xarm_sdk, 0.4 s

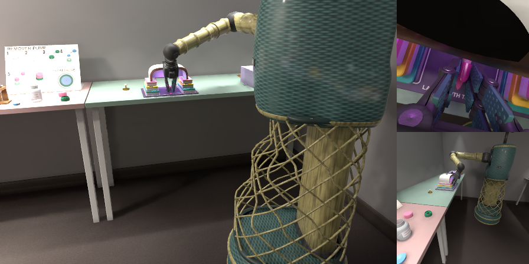R 595 -522 842, 10 -41 -91, -97 -26 1, 19. Base. Camera 381 1219 1233, 3 -93 -36, -100 -3 -1
arm.set_servo_cartesian([595.2, -522.4, 841.8, 179.5, -25.0, -74.6])
arm.set_gripper_position(145)
base.move(0.0, 0.0, 0.0)

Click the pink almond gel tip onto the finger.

arm.set_servo_cartesian([595.4, -522.8, 842.3, 179.5, -25.5, -74.6])
arm.set_gripper_position(199)
